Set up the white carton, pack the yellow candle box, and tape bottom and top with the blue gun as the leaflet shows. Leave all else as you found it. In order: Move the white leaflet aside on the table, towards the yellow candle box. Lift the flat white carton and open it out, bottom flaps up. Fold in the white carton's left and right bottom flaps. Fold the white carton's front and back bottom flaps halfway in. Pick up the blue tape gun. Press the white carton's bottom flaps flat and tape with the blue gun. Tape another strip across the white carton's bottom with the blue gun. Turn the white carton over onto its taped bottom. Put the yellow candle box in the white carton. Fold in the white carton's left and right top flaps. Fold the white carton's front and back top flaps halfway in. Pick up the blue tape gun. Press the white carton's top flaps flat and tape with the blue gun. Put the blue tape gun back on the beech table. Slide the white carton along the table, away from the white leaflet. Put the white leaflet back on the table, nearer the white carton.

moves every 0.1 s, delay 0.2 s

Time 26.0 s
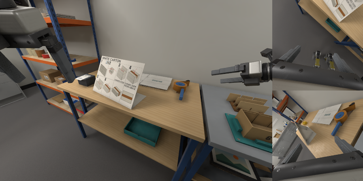C530 R592544357441544568579548537110e628537246 L446524302499597525600501502110e388502264

R501500499 B500500560
B500500557
B500500554
L501500501 B500500551
B500500547
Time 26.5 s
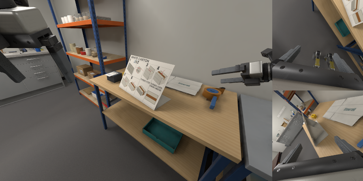C530 R592544356441544568579548537110e628537246 L446524302499597525600501502110e388502263

B500500543
R501500500 B500500539
B500500536
B500500532
B500500527
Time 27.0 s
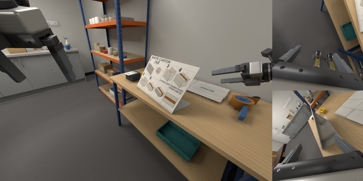C530 R592544357441544568579548537110e628537247 L446524302499597525600501502110e388502263

B500500523
B500500519
B500500515
R501500499 L501500500500501500500 B500500510
B500500506
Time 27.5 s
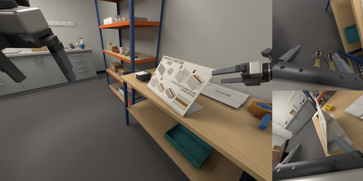C530 R592544357441544568579548537110e628537249 L446524302499597525600501502110e387502261

hold
hold
R496509503500499500477
R493517505500498500460
R492512506500498500467
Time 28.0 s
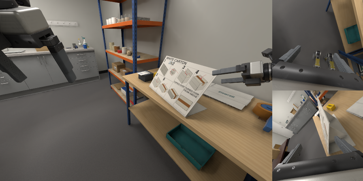C530 R592545356441544568579548537110e628537249 L446524302499597525600501501110e388502261

R492501506500498500483
R493493504
R495492503500499500495
R497498502
R498508502500500500497
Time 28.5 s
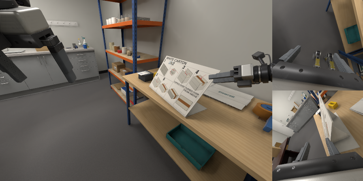C530 R588547359439544566578548540048e627538252 L446524302499597525600501501110e388502261

R498522501500500500500
R499533501
R500537500
R500535500
R499522500
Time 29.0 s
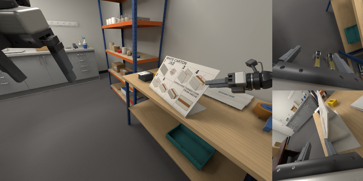C530 R587559360439544566578549540045e627541252 L446524302499597525600501501110e387502261

hold
hold
hold
R507506499500503500500
R511512499500506500500
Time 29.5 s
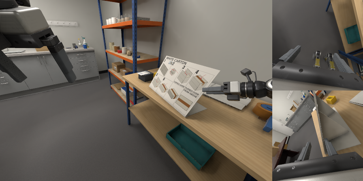C530 R587565360439544566578549540045e627542252 L446524302499597525600501501110e387502261

R504513504
R494511511
R488510515
R488510515
R488509515
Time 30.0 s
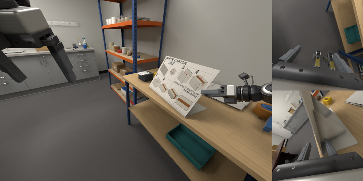C530 R588570363442544569580549536045e627543252 L446524302499597525600501501110e388502261

R489508513
R493505508
hold
hold
R500500500500500500484
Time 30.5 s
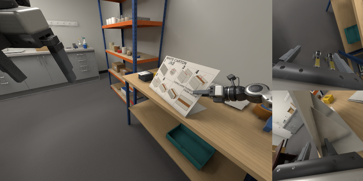C530 R582574369442544569580548536045e623546259 L446524302499597525600501501110e387502261

hold
hold
hold
R500500500500500500485
hold
R500500500500500500486
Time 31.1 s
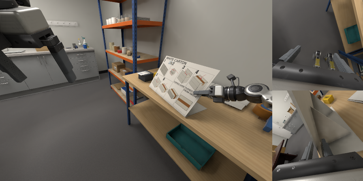C530 R582574369442544569580548536029e623546259 L446524302499597525600501501110e388502261

hold
R500500500
Re501495499
hold
hold
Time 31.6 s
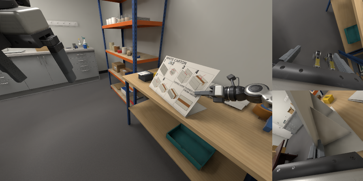C530 R582574369442544569579549536003e623545259 L446524302499597525600501501110e388502261

hold
hold
R500488500
R500476500
R500468500
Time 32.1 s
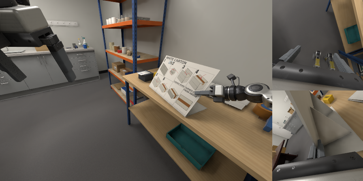C530 R582573369442544569579549536003e624545259 L446524302499597525600501501110e388502261

R500468500
R500469501503500501500
R500470501
R500470500
R499472499502499502500
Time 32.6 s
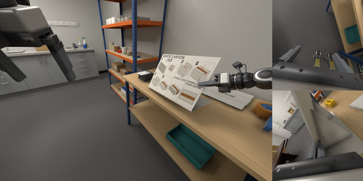C530 R583557369443545569580548535003e624540260 L446524302499597525600501501110e388502261

R499482500
R500493501502500501500
hold
hold
hold
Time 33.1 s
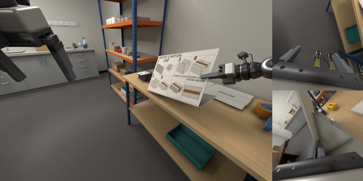C530 R583549369442544569580548536003e623538260 L446524302499597525600501501110e388502261

hold
R499499500
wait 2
R503499504
R507499508501501501500
R513500514
R518499519
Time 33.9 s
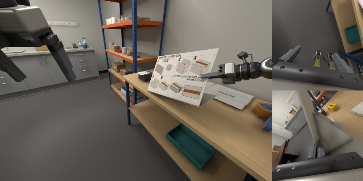C530 R583549370442544569579549536003e623538261 L446524302499597525600501501110e388502261

R520499521
R520499521501502500500
R521500521
R520500520
R515499516
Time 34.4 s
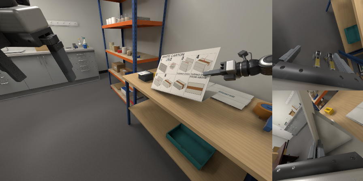C530 R593549380443543569580549535003e618539270 L446524302499597525600501501110e388502261

R510499511
R506499506
hold
R500499500500501500500
R500499500
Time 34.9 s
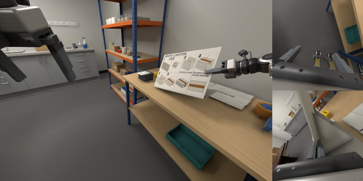C530 R599549386443543570580549535003e611538279 L446524302499597525600501501110e388502261

hold
hold
hold
R500500499
B501500500
R501500498
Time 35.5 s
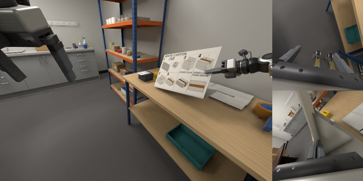C530 R599549386443544570580549535003e612538279 L446524302499597525600501501110e388502261

R500499498 B503500500
R500499497 B503500500
R500499496e505498495 B504500500
R500500495e506498494 B504500500
R500500495 B505500500
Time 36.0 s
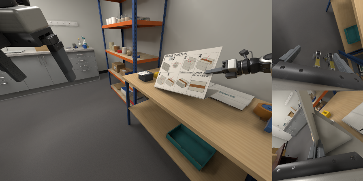C530 R599549385443544570580548535003e613538278 L446524302499597525600501501110e388502261

R500500494 B506500501
R500499493 B507500501
R500499493 B507500500
R500500493 B508500500
R500500492 B508500500
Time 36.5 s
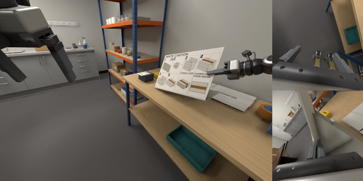C530 R599549382444544570580548534003e616538274 L446524302499597525600501501110e388502261

R500500491 B509500500
R500500490 B509500500
R500499490 B510500500
R500499489 B511500500
R500499488 B511500500
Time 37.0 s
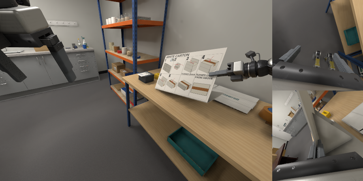C530 R599549377444543570580548534003e619539268 L446524302499597525600501501110e388502261

R500500488 B512500500
R500500487 B512500500
R500499487 B513500500
R500499487 B513500500
R500499487 B514500500
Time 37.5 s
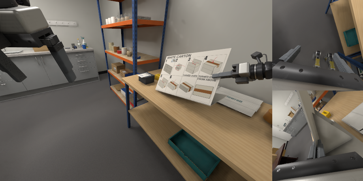C530 R599549371444543570580548534003e623539261 L446524302499597525600501501110e388502261

R500500486 B514500500
R500500485 B514500501
R500500485 B515500501
R499499485 B515500500
R499500485 B515500500
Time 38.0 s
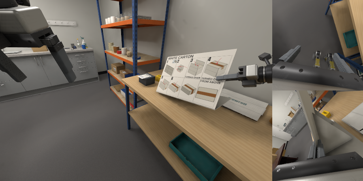C530 R599549362444543570581548534003e627538253 L446524302499597525600501501110e388502262

R500500484 B516500500
R500499483 B516500500
R500499484 B517500500
R500500483 B517500500
R500500483 B517500500
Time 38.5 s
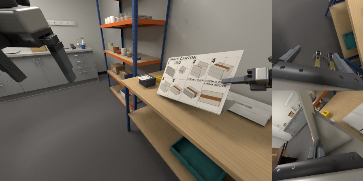C530 R599549354444543570580548534003e629537244 L446524302499597525600501501110e388502260

R500500483 B517500500
R500499483 B517500501
R500499483 B517500501
R500500482 B517500500
R500500482 B518500500
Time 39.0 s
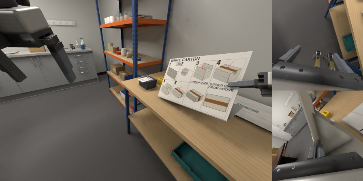C530 R600549345444544570580548534003e630535235 L446524302499597525600501501110e388502261

R500500482 B518500500
R500500483 B518500500
R500500483 B517500500
R500499482 B517500500
R500499482 B517500500
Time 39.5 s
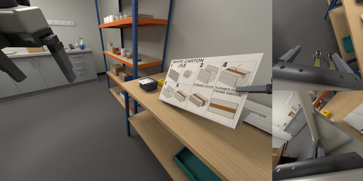C530 R600549335444543570580548535003e630533225 L446524302499597525600501501110e388502260

R500499483e498500484 B518500500
R500500483 B518500500
R500500483 B517500501
R500500483 B517500501
R500499483 B517500500
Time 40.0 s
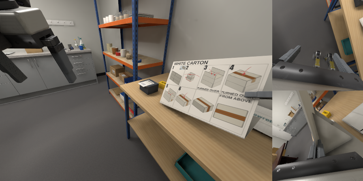C530 R600550326444543570580548535003e629532215 L446524302499597525600501501110e387502260

R500500484 B517500500
R500500484 B516500500
R500499484 B516500500
R500499484 B516500500
R500500484 B515500500
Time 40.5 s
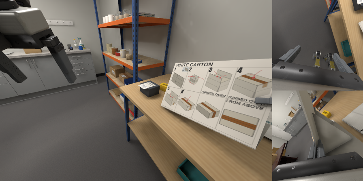C530 R600550317444543570580548535003e626531206 L446524302499597525600501501110e387502261

R500500485 B515500500
R500500485 B515500500
R500500486 B514500500
R500500486 B514500500
R500499486 B514500501
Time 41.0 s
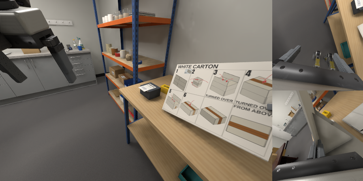C530 R600550308444543570580548535003e623531197 L446524302499597525600501501110e387502261

R500499487 B513500501
R500500488 B512500500
R500500487 B512500500
R500500488 B512500500
R499500489499500500500 B511500500
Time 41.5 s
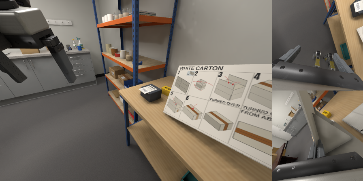C530 R601550301444543570580548535003e620531192 L446524302499597525600501501110e387502261

R500500490 B510500500
R500500490 B510500500
R500500491 B510500500
R500500491 B509500500
R500500492 B508500500
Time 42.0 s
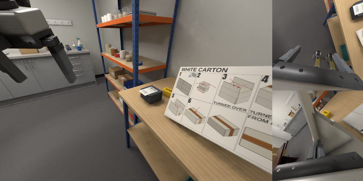C530 R601549296444544570580548534003e617532187 L446524302499597525600501501110e387502261

R500500492 B507500500
R500500493 B507500500
R500500494 B506500500
R500500495 B506500500
R500500495 B505500500
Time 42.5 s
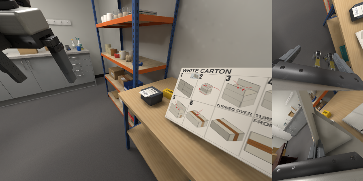C530 R601549291444544570580548534003e614532183 L446524302499597525600501501110e387502261

R500500496 B504500500
R500500497 B503500500
R500500497 B503500500
R500500498
R500500498 B502500500
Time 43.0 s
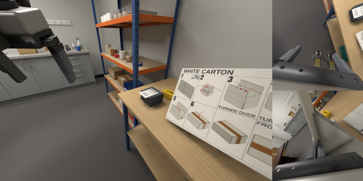C530 R601549289444544570580549534003e612533181 L446524302499597525600501501110e387502261

hold
hold
hold
R507500504e505505505
R514500508e511513512
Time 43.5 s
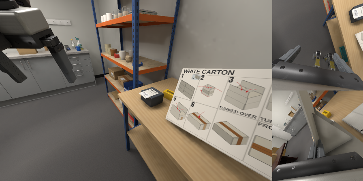C530 R601549288444544570580549534003e612533181 L446524302499597525600501501110e387502261

R524500515500501500500e514517518
R531500519e516513521
R534500520500502500500
R534501520500503500500
R533500520
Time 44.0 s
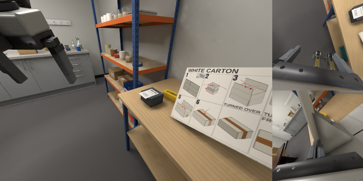C530 R612550295443544570580549535003e618538189 L446525302499597525600501502110e387502261

R532501519500502500500
R532501519500503500500
R531501518
R531500519500503500500
R530501520500503500500
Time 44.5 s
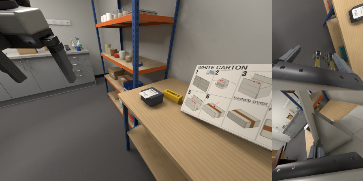C530 R631550307445543572581549532003e626538205 L446524302499597525600501501110e387502261

R528501522501503500500
R525502524501504500500
R517502525
R510504525501503501500
R501508527502503501500
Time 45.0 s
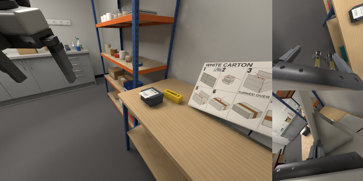C530 R644551318448542574582549529003e629537218 L446524302499597525600501501110e387502261

R495510530503503501500
R490510531503502502500
R487510531503502502500
R484509530503501501500
R483508529503501501500
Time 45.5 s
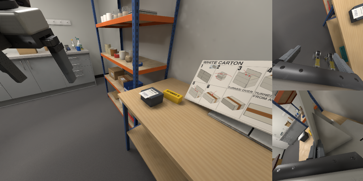C530 R642556335451537579582549527003e630536230 L446524302499597525600501501110e387502261

R482507530
R481508530501500501500
R480508530501499501500
R481508531
R481507531
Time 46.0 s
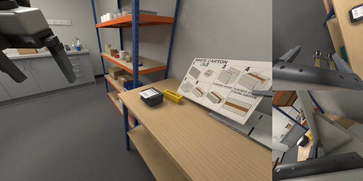C530 R633560350452534581582550528003e630537239 L446524302499597525600501501110e387502261

R480506532
R480506534
R480505535500501500500e489511530
R480504537e487514532
R481504537e484512535
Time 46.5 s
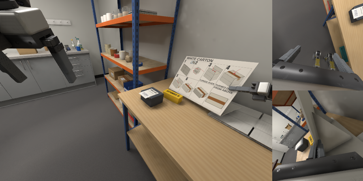C530 R622564367451534581582550529003e626538253 L446524302499597525600501501110e387502261

R481504536501501500500e482513533
R482505533e481511532
R485509527501500501500e479513529
R487511521501498501500e479511527
R491516512e484512518
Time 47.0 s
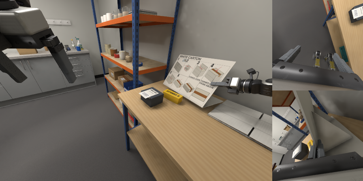C530 R612567386453533581582550527003e617545271 L446524302499597525600501501110e387502261

R495516504500497500500e488511510
R498511500
hold
hold
R500500499499500500500
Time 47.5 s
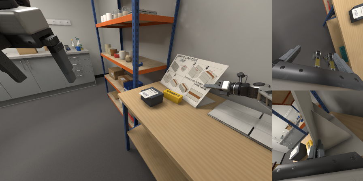C530 R608573391450531581581550531003e610551279 L446524302499597525600501501110e387502261

hold
hold
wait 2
R501500500
R502500499498500500500
hold
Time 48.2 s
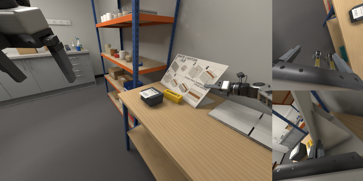C530 R608573390450532580581550531003e610551279 L446524302499597525600501501110e387502261

hold
hold
R500501500500500500517
hold
hold
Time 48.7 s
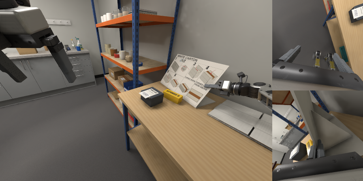C530 R608573390449531580581550531004e610551279 L446524302499597525600501501110e388502261

hold
R500500500499500500520
hold
hold
hold
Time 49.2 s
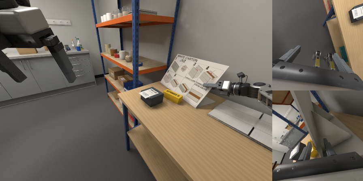C530 R608573390449532580581551531040e609551279 L446524302499597525600501501110e388502261

R503497494
R510491484
R516487476500500500503
R517487473
R516487473
R515486474
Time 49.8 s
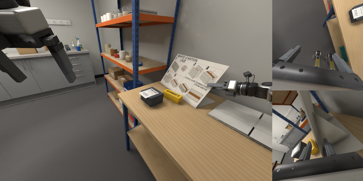C530 R613569383450532580581550531043e617549270 L446524302499597525600501501110e387502261

R512489480
R506495490
hold
hold
hold
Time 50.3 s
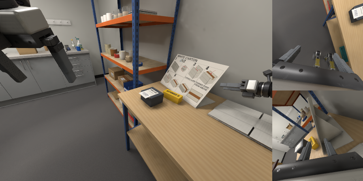C530 R619564373449532580581550531043e622547261 L446524302499597525600501501110e387502261

R492486502500499498500 L501501506501503501497
R483472504499497497500 L501503512502506501493
R477463506499496496500 L501505516502508501500
R472463507498494495496 L501505518503509502495
R466466508498493493500e494481515 L502505520504511503500
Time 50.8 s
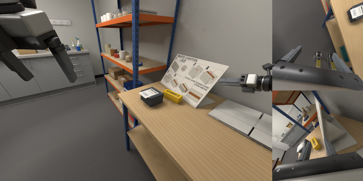C530 R613554375448535578581548533043e622543263 L447525306500596527600502494103e388503263

R460474509499492492494 L502506522504512503494
R455487509499491492500 L502507524504512504500
R453503510499490491497 L502508526505513504494
R452517509500490490500 L502508527505514505500
R451528508501490489497 L501508527505514505494
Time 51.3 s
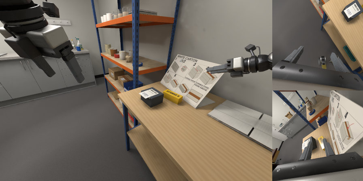C530 R591545379442545568582536545033e617538272 L448529319500594534596510472086e389506267

R451535507501490489500 L502508526505513506500
R452536507501490490497e487506515 L501508526505513506495e504502506
R452535506502490489500e486505516 L501508525505513507500
R451531506503489488497e483506517 L500507524506513507494
R448528505504489488500e480504521 L500508524505513508500
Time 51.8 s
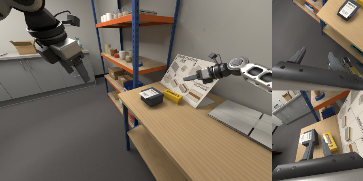C530 R567560382441555559578521559027e612541278 L448533332500591542585522453075e391508271

R446523505505488487496 L500508524505512508495
R445516504506488486500 L500508523505512508500
R444511504507488486497 L499508522504512508495
R442506503508487485500 L500508522504512509500
R442502502509487485496e467488521 L500508522504512509495
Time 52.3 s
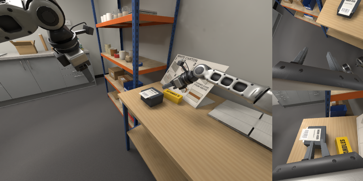C530 R535573385443564551563493577017e597542291 L448538346497586550565540436059e394510276

R442499501510487485500 L500509521504512509500
R441498501511487484497 L499508520504512510495
R441498500512486484500 L499508520504511510500
R442497499513486485500 L499507520504511510496
R442497498513487485500 L500507518503510509500
